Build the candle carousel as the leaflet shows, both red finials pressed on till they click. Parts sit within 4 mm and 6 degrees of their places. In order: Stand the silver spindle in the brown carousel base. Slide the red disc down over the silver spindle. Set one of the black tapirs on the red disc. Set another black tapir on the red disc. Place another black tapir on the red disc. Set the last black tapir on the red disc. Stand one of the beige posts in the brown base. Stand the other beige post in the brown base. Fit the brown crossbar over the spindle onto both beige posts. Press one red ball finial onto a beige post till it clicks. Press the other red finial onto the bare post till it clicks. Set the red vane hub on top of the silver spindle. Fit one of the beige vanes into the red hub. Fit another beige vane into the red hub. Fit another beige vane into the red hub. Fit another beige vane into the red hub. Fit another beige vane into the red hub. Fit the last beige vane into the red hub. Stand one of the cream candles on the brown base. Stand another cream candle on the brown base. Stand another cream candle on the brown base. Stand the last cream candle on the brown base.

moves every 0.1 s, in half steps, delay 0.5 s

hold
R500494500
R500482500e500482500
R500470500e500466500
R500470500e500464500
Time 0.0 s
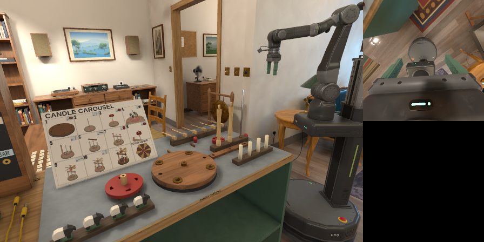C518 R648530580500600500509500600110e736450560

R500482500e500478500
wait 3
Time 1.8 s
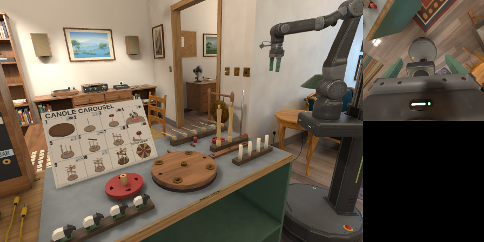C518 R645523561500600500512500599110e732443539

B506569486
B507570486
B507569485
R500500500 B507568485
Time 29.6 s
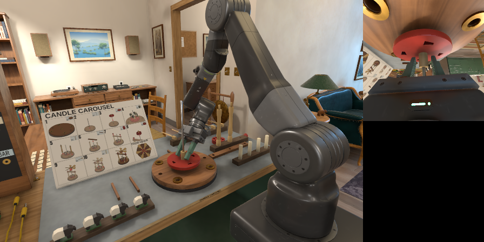C518 R497593422454573449574500433038e536468408

R556466483500502500500
R553462458499506502500
R538464436499506502497
R513468420497508501500
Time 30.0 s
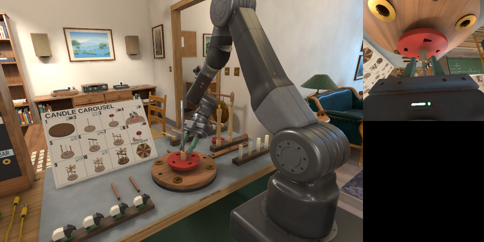C518 R501587426454573449574500433038e541465406

R487472409497510501496
R467480406499512502500
R454488409498512503500
R442496416496514502500
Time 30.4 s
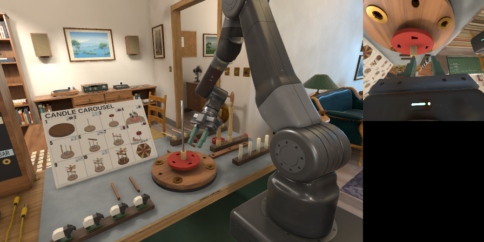C518 R512580420452572450572501431038e550457397

R433502422496514502500
R427510428498512503500
R423518435498510503497
R419526441499510502500
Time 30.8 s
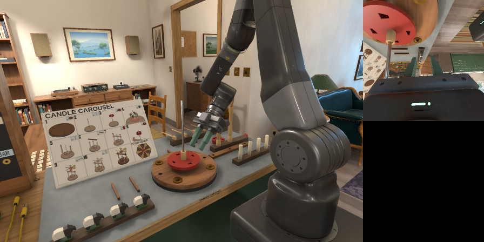C518 R508575401447571454566501425034e551451382

R417536452499508502500
R423550465499506502500
R433562479499504502500
R455560493
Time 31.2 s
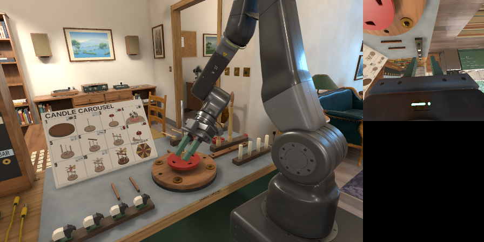C518 R493576384442569458559500419034e545450375

R476550504
R491530506
hold
hold
